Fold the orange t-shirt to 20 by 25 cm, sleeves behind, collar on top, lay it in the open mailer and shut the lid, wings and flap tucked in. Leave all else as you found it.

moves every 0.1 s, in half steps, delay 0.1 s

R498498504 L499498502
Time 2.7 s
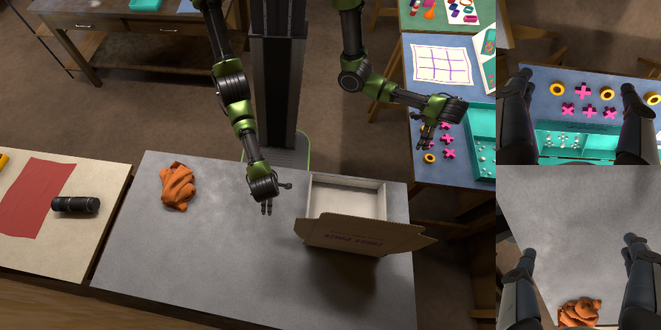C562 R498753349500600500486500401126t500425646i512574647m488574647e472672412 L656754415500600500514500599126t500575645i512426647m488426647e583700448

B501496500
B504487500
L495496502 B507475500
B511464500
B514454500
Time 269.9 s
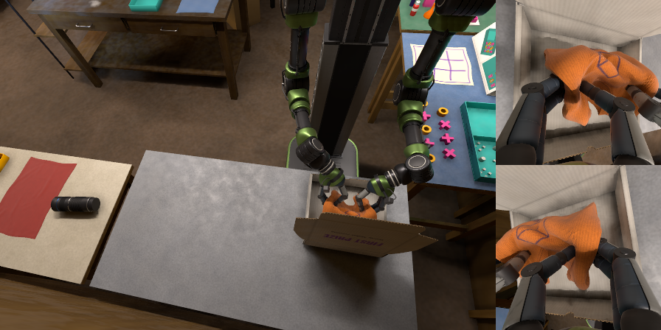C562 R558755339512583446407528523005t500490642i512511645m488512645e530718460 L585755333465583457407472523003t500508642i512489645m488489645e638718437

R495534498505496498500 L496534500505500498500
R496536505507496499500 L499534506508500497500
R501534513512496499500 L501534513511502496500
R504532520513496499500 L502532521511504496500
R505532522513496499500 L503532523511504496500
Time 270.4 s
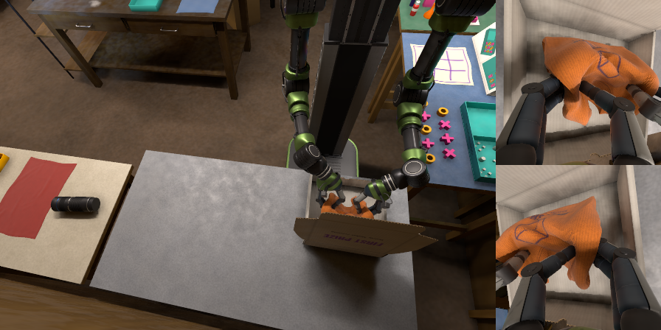C562 R557762339514586450406527522005t500490642i512511645m488512645e530718457 L585762333466586462406473521003t500508641i512489645m488489645e637718435

R504532524513496499500 L504532524513504495500
R504532524514496498500 L504532524513504495500
R503532523516496499500 L504532524516504494500
R503532523517494497500 L504532524516504494500
R503532523520494496500 L504532524519504493500
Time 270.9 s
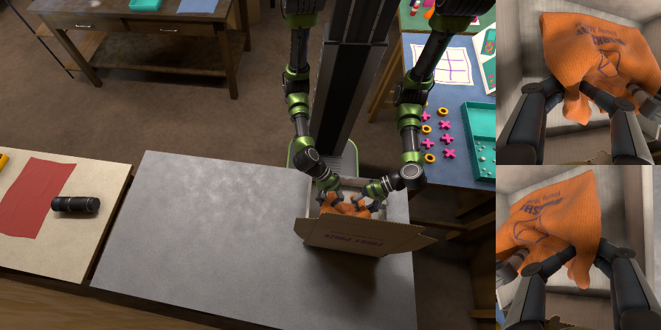C562 R558769344516590460406526522005t500490642i512511645m488512645e530718456 L586769338468590470406474522002t500508641i512489645m488489645e637718435

R504530524520492496500 L504530526520502494500
R503526521520492496500 L504526526520502494500
R502522519517494497500 L505522522518502495500
R501518516514496498500 L503518517513502495500
R502514514512496499500 L503514512511502496500
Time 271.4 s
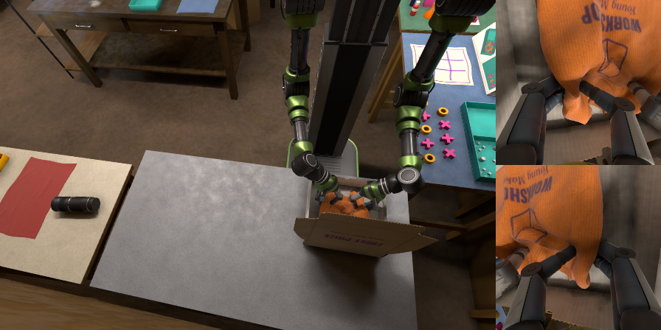C562 R559775348520594473406526520005t500490642i512511645m488512645e530718453 L587775343472594483405475520002t500508641i512489645m488489645e637718433

L500508509
R502504505
hold
hold
hold
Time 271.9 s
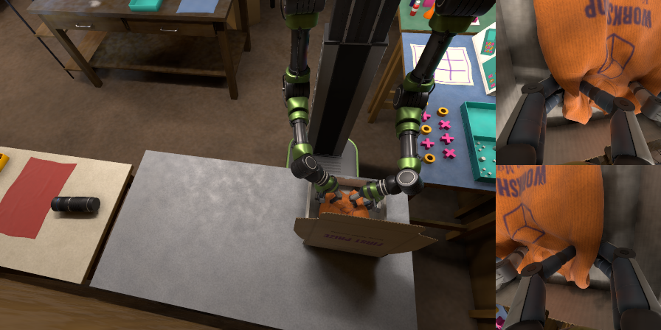C562 R559777350521595478405525520005t500490642i512511645m488512645e530718452 L587777344473596488405476520002t500508641i512489645m488489645e636718431

hold
R501500503503498503500t500519490i500484493m500483493 L504500502501500498500t500483491i500516493m500516493
R503502503504498506500t500518491i500485493m500484493 L507502503502500495500t500484493i500515494m500515494
R503502503507496510500t500513495i500489496m500488496 L510502502504498491500t500490496i500510496m500511496
R503502503507496510500t500501500i500499499m500499499 L510502502502498490500t500502501i500500499m500501499
R501502503507498510500t500492502i500506501m500505501 L508500501502498490500t500510503i500494501m500494501
R498500504506498507500t500490502i500508501m500507501 L508500501t500512503i500492501m500493501
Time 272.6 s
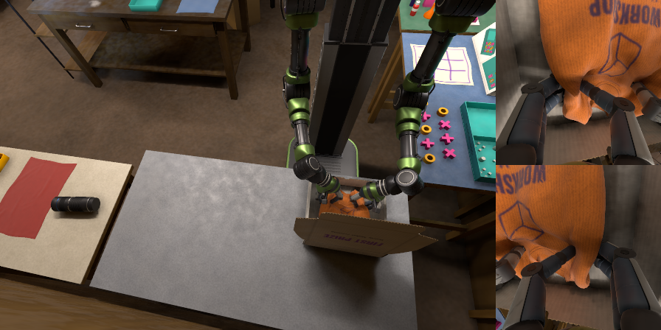C562 R560778350517597482404520519008t500488643i512513645m488513646e530718450 L589778344478597489404480519005t500510642i512488645m488488645e636718431

R497500503504500506500t500489502i500508501m500508501 L508500501501500494500t500513503i500491502m500491501
R495498502504500506500t500490502i500506501m500507501 L506500501502500495500t500511502i500494501m500494501
R495498502504500506500t500491501 L506498501501500494500t500510501i500495500m500496500
R495498502t500491501i500504500m500504500 L507498499501500494500t500509500i500496500m500496500
R493498501502498505500t500496500 Li500496500
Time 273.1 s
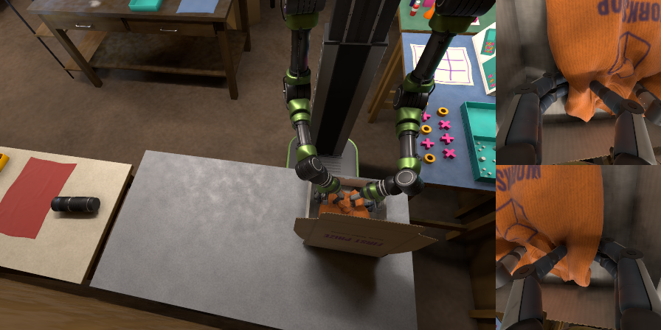C562 R559778351512598485403515519032t500473646i512522647m488522647e530718449 L590778344482598490403484518032t500527646i512478646m488478647e636717430

R492498503502498505500t500499500i500504500m500504500 L504498500502502496500t500506500i500496500m500495500
R492498503504500506500t500501500 L506498501502502495500
R494498504504500506500t500499500i500504500m500504500 L506498501501500494500t500504500i500496500m500496500
R495498502504500506500 L506500501501500494500m500497500
R495498502502500505500 L506498501501500494500t500501500
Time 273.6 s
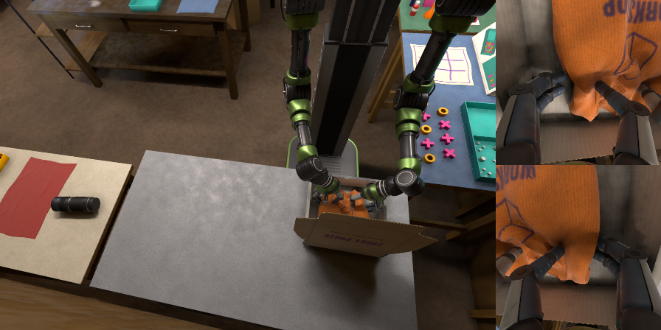C562 R557778351509599487402511519040t500470646i512527647m488527647e530718448 L592778344486599491403487519045t500534646i512473647m488473647e636717429

R495492502502500505500 L504492500t500499500
R497486503 L504484500t500498500
R499474502501500503500 L504474502499500497500t500497500
R499464502500500504500 L504464502500500496500t500497500
R497454503500500504500 L504456502500500496500t500497500
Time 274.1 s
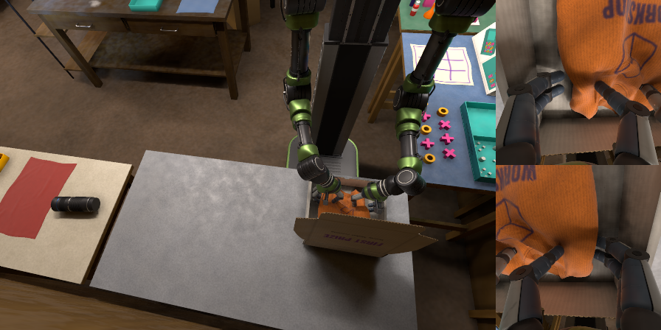C562 R556775351506599488402508519042t500470646i512529647m488529647e531718447 L593775344488599492402490519045t500533646i512472647m488471647e636717429

R497448503500500504500 L504448500498500495500
R493444501495500502500 L507444499494500499500
R491444500489500500500 L510442498490498502500
R487444499486502498500 L512444497486498507500
R485444500482502496500 L513444495485498509500
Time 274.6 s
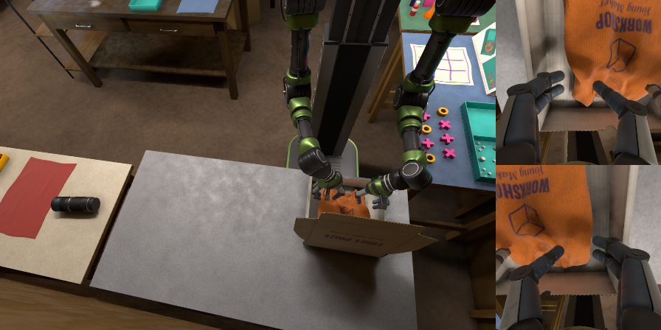C562 R555765351504599485402507519042t500470646i512529647m488529647e531718448 L594765343489599488402492519042t500531646i512472647m488471647e636717430

R486444498482502496500 L516444494483498508500
R486446498482502496500 L516444494483498508500
R487450499482502496500 L514448493485498509500
R487454499484502497500 L513454495485498509500
R489462500486502498500 L511464496489500506500
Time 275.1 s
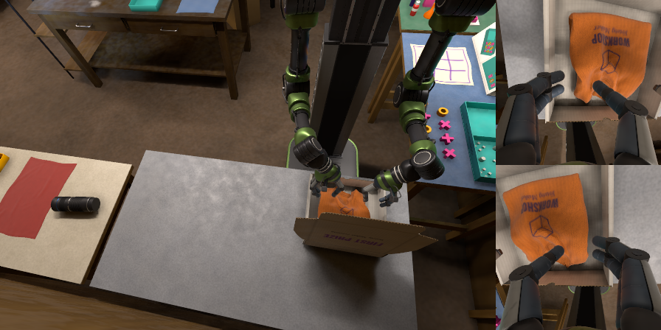C562 R552754350506596473403512519042t500470646i512529647m488529647e530718453 L597754341484596477402488518042t500531646i512472647m488471647e637718434

R491472500 L507472499491500505500
R496482500494500499500
hold
hold
hold
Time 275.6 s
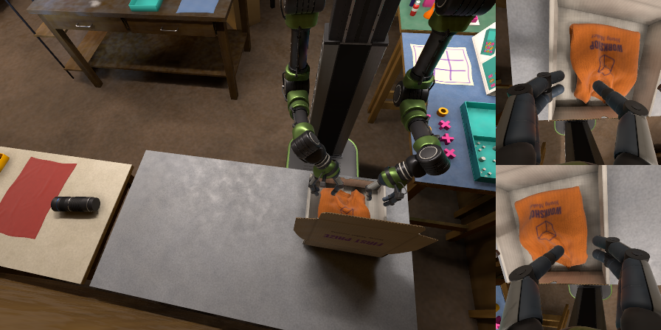C562 R551749349507594467403514519042t500470646i512529647m488529647e530718455 L598749340481594472403486519042t500531646i512472647m488471647e638718436

hold
R503504499503500499500t500501500 L496504498503500499500t500499500
R505510494506500501500i500499500m500499500 L494510495505500498500i500501500m500501500
R509520484511498500500t500505499i500497499m500496499 L487518490509500495500t500495499i500503500m500503500
R513528477514498502500t500503500i500497500m500497500 L482526485512502492500t500497500
R515536472519498502500t500505498i500497499m500496499 L478534481517502492500t500494499i500504499m500504499
R517540468521498503500t500502500i500498500m500498500 L475540478519502491500t500498500i500503500m500503500
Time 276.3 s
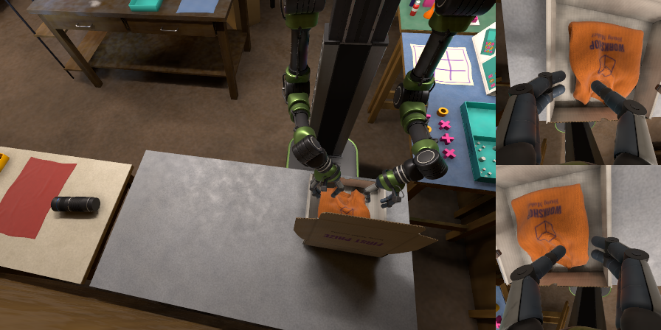C562 R552752347507596472403513519036t500473645i512527646m488526646e530718451 L596752339483596476403487518037t500527645i512474647m488473647e637718432

R518542464523498502500t500503500i500498500m500498500 L473544477520502489500t500496499i500504499m500504499
R520544465523498502500t500507498i500495499m500495499 L473546477520502489500t500499500i500502500m500502500
R519546469521498503500t500501500i500499500m500499500 L474546479518502490500t500497500i500502500m500502500
R515550476517498501500t500506499i500495499m500495499 L481550483517502492500t500501501i500499501m500499501
R509554484513498501500t500497502i500500501m500501501 L488554488511502494500t500497500i500502500m500502500
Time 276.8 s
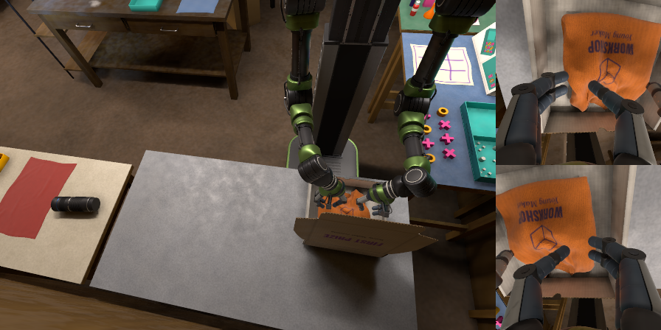C562 R556761340506599488402508519026t500479644i512523646m488522646e531716437 L591762334490599490402492518029t500523645i512478646m488477646e634715420

R503556493508500501500t500497501i500501501 L494556495507502494500t500501500i500499500m500500501
R501554498505500502500 L496554498504500495500t500501500
R500548500504500502500 L498548499503500497500i500499500m500499500
R500540500 L500538500
R500528500i500499500 L502528501i500501500m500500499
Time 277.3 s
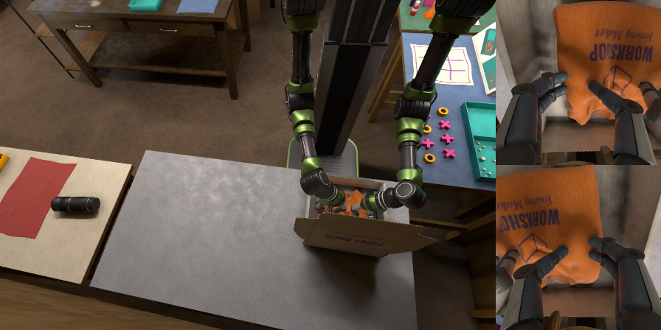C562 R557773338504600495402505519029t500476645i512523647m488522647e532714431 L589773333494600497402494519030t500523645i512477646m488477647e632714415

R501512503 L501510503
R501494503501500498500m500499500 L500494504i500499500
R502476505t500504499i500497499m500496499 L499476506501500503500t500496499i500503500m500503500
R503464508500500496500t500508497i500494498m500493498 L499464508t500490497i500507498m500507498
R504454511498500495500t500514496i500490497m500489497 L498456510500500504500t500484494i500512496m500513496
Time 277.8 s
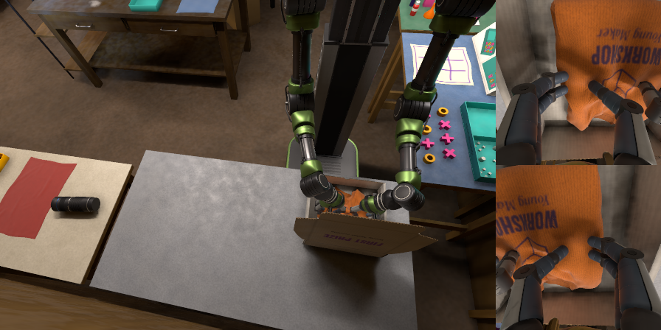C562 R557775338505600496402506519028t500477645i512522646m488521647e532714430 L589775333493600498402494519028t500523645i512477646m488478646e632713415

R504454515498500495500t500516494i500487496m500487496 L497454516501500507500t500481492i500515495m500516495
R506464529499500493500t500513495i500489497m500489497 L499466530501500507500t500487495
R509482544500500491500t500493504i500504503m500505503 L502480545502500510500t500494499i500507499m500506499
R510496555498500490500t500488506i500508504m500509504 L503494556502500510500t500499502i500502501m500502501
R510502560498500490500t500490505i500506503m500507503 L502500563502500510500t500501502i500501501m500501501
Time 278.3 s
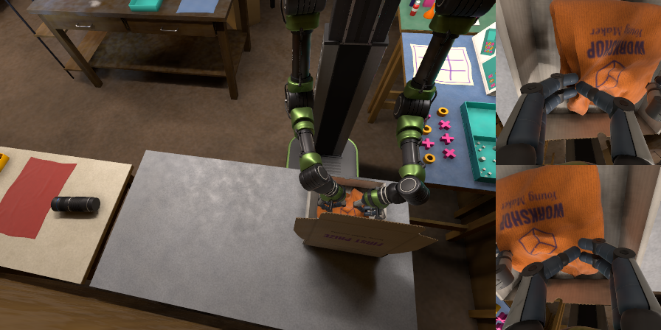C562 R558767342510599495402510519000t500493640i512509643m488508643e531715435 L589767337489599498402489519000t500505639i512491643m488492643e633715419

R512504560498500490500t500497502i500502501 L502502563502500510500t500502502i500500501m500500501
R510506560498500490500t500499500 L503504561502500510500t500502502
R510514551500500491500t500503499i500498499m500498499 L503514552t500504502i500498501m500498501
R508524541499500493500t500500501i500501500m500501500 L501524542501500507500t500506503i500496502m500496502
R505534528t500503499i500498499m500498499 L500534529t500508503i500494502m500494502
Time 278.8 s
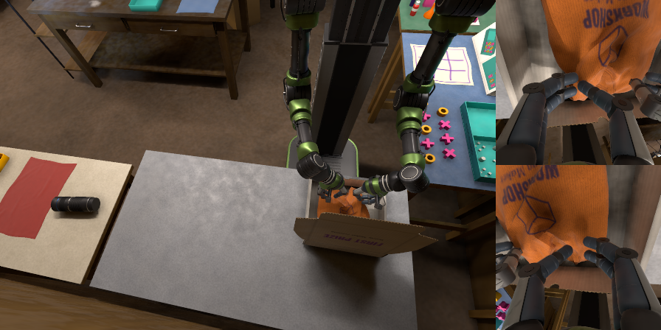C562 R561768354516598493403517519015t500483645i512515646m488515646e530718447 L590768349482598500403483519000t500508643i512491644m488491644e636717430

R504538520t500505498i500496499m500496499 L500538520
R502532510t500499500i500500501m500500501 L500534511i500497501m500497501
R501526507t500498501 L501528507
Ri500502501m500502501 L505518504
R500508504 L507508503
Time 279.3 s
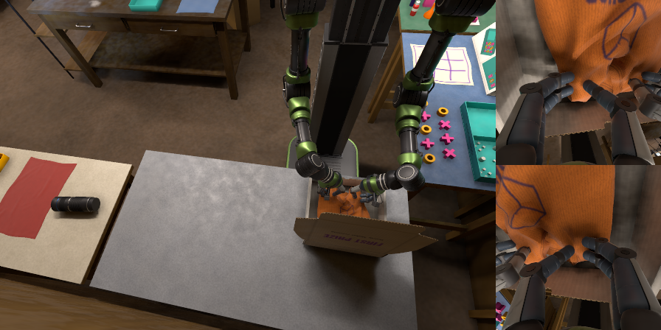C562 R562775357518598493404519518012t500485645i512514646m488514646e530718451 L590775353480598500404481518013t500516645i512486646m488486646e637718434

R501502503 L510502502499500497500
L512500503
Ri500501500 L513500501
L513500501
L513498501
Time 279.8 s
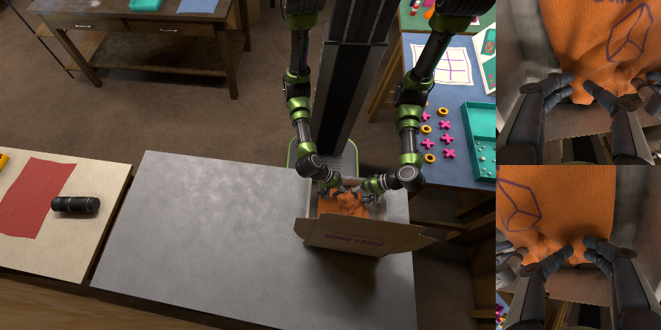C562 R562776358518598493404519518013t500484645i512515646m488515647e530718451 L592776353481598500403482519013t500516646i512485646m488485646e637718434

L512498503501500498500
R499490502 L508490501499500497500
R502482501499500502500t500499500i500501500m500501500 L504482502t500501500i500499500m500499500
R502468501498500504500 L500466500496500498500
R502456501497500507500t500499500i500501500m500501500 L500454500495500498500t500501500m500498500
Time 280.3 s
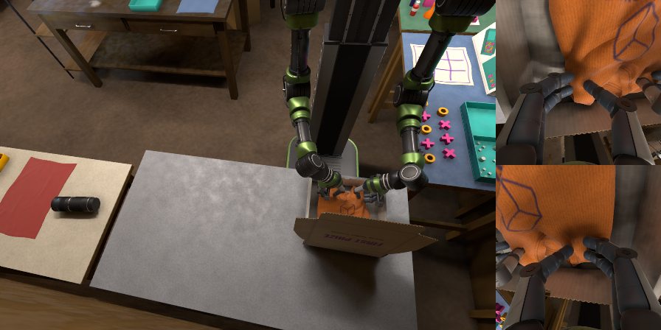C562 R562775357518598493404519518014t500484645i512515646m488515647e530718451 L594775353482598500403483519014t500516646i512485647m488485647e637718434

R499442497496502509500t500499500m500501500 L499444497493498497500i500499500m500499500
R496436494493502510500t500498500i500502500m500502500 L501436494491498496500t500502500i500498500m500498500
R489436486487502509500 L503436484486498498500
R479438479481502507500t500498500i500502500m500502500 L506438472480498500500t500502500i500497500m500498500
R472440474477502507500 L509442465476498500500i500498500
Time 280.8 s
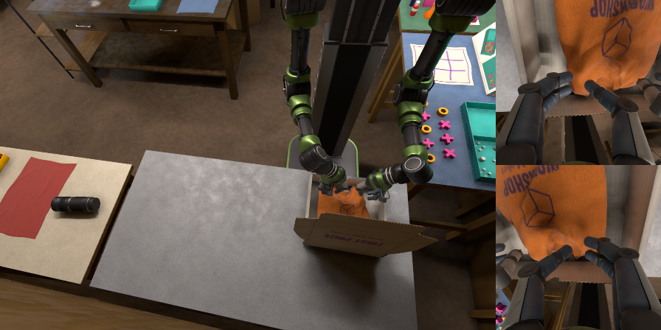C562 R561764356512599488403514519018t500482645i512517646m488517647e530718452 L594764351484599494403486519018t500518646i512483647m488483647e637718436

R469442471477504507500t500498500i500502500m500502500 L511442461475496502500t500502500i500498500m500498500
R468444470475504506500i500502500m500502500 L512442459475496502500m500498500
R469444471477504507500t500498500i500502500m500502500 L512444459475496502500t500502500i500498500m500498500
R470448473477502507500 L511448461476498500500
R474454475479502508500t500498500i500502500m500502500 L509454467478498501500t500502500m500498500
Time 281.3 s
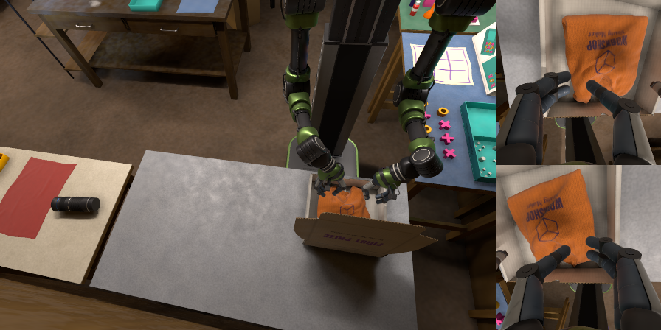C562 R555753350507596473403512519023t500479645i512519646m488519647e530718453 L596753343483596477403488519023t500521646i512481647m488481647e638718436

R480462482482502505500t500499500i500501500m500501500 L507462475482498501500t500501500i500499500m500499500
R484472486488502503500 L505470480487498501500
R490482493
hold
hold
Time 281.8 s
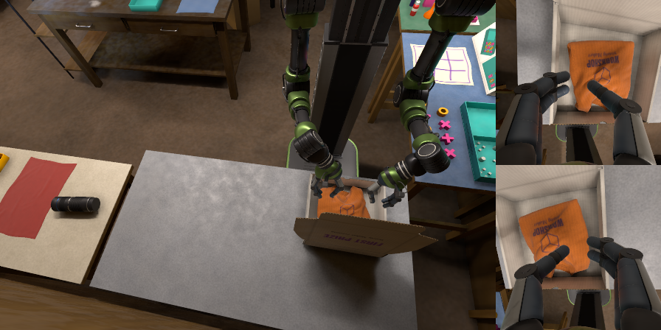C562 R551745345503592462402511519026t500478645i512521647m488521647e530718453 L597745337483592466402489519026t500522646i512479647m488479647e638718435

R500498500499500502500
L501498503
hold
hold
R502502505501500498500 L497504497498500499500t500499500i500501500
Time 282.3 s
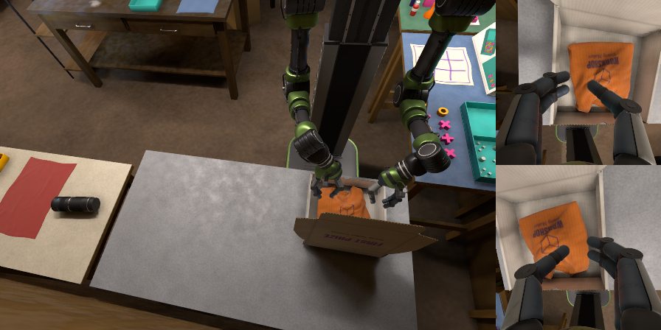C562 R550745345502592462402510519026t500478645i512521647m488521647e530718453 L597745337484592465402490519026t500522646i512479647m488479647e638718435

R505508509503500497500m500499500 L495508491495500498500m500501500
R511516514508498497500t500504499i500497499m500496499 L490516482492500494500t500495499i500503499m500503499
R517522516511498496500t500503500i500498500m500498500 L487522475490500493500t500497500i500503500m500503500
R521528521513498495500t500504499i500497499m500496499 L484528467489500491500t500496499i500503499m500503499
R524532524514498493500t500501500i500498500m500499500 L484532462485500489500t500491497i500507498m500507498
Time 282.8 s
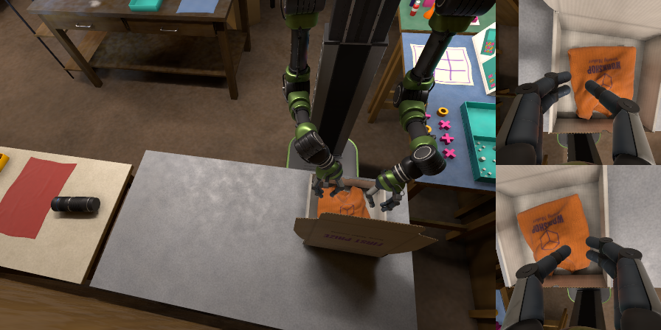C562 R552748347504594466402511519021t500481645i512519646m488518646e530718453 L596748333486591461402493519020t500518645i512482646m488482646e637718434

R525534527516498494500t500502500m500498500 L481534459484500486500t500498500i500501500m500501500
R525536527517498492500t500507498i500495499m500495499 L481536459484500486500t500494498i500505499m500505499
R525536527517498492500t500501500i500500501m500499500 L481536459484500486500t500501501i500500501m500500501
R526538525517498492500t500505499i500496499m500495499 L481538459483500488500t500498500i500501500m500501500
R524540524517498492500t500498502i500499501m500500501 L482540461483500488500t500491497i500507498m500507498
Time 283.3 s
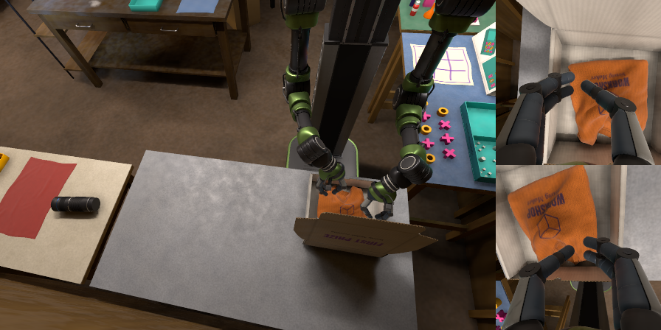C562 R558755352509597476403514519013t500485644i512516646m488515646e530718454 L592755324495588452402504519010t500513644i512486646m488486646e635717431

R520544520516498494500t500501500i500498500m500498500 L486542467484500491500t500501501i500500501m500499501
R513550515514498493500t500498501i500500501m500502501 L490550478485502493500t500495498i500505499m500505499
R507554508511498494500 L495554487485502495500t500505503i500499502m500499502
R505558504511498494500 L499558493486502496500t500498500i500502500m500502500
R501558503509498495500 L499560497488500497500t500504502i500498501m500498501
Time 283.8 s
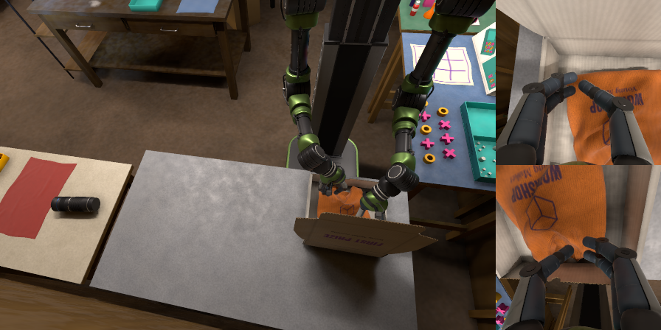C562 R561765355514598487403517519013t500485645i512515647m488515647e530718452 L590765318499582443403512519004t500510644i512489646m488489646e634717429

R501554503 L498556499492500499500
R499548502504498500500 L500550500494500499500
R499538502 L499540502
R499528502 L499530502
R499518502 L500518500
